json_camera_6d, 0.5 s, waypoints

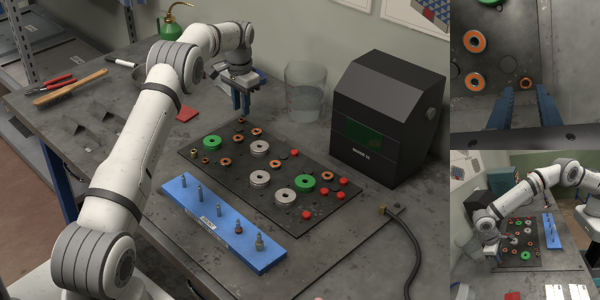R 45 -117 1551, 6 79 61, -64 -44 63, 28. Base. Camera 1823, -5 -79 -61
{"arm": {"position": [0.045, -0.117, 1.551], "rotation": [-0.768, 0.426, -0.479, -0.638, -0.441, 0.631], "gripper": 0.028}, "base": [0.000, 0.000, 0.000]}

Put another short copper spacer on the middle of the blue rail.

{"arm": {"position": [0.047, -0.092, 1.571], "rotation": [-0.765, 0.425, -0.484, -0.642, -0.438, 0.630], "gripper": 0.028}, "base": [0.000, 0.000, 0.001]}
